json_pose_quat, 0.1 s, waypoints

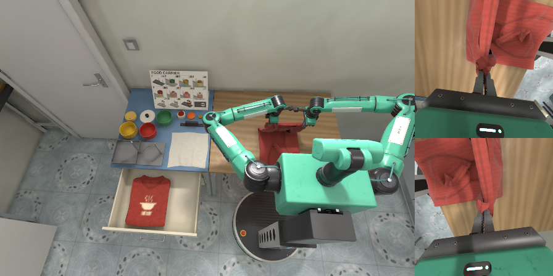R 504 -100 403, 0 -1 -100, 100 0 0, 3. L 508 108 406, 0 0 -100, -100 0 0, 4. Base. Camera -227 401 1625, 45 7 -89, 6 -100 -5
{"right": {"position": [0.504, -0.100, 0.403], "rotation": [0.003, 0.706, 0.709, -0.001], "gripper": 0.003}, "left": {"position": [0.508, 0.108, 0.406], "rotation": [0.001, -0.708, 0.706, -0.001], "gripper": 0.004}, "base": [0.000, 0.000, 0.000]}

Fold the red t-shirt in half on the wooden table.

{"right": {"position": [0.508, -0.100, 0.401], "rotation": [-0.004, 0.705, 0.709, -0.003], "gripper": 0.000}, "left": {"position": [0.512, 0.108, 0.404], "rotation": [-0.003, -0.708, 0.706, 0.002], "gripper": 0.000}, "base": [-0.021, 0.000, 0.000]}
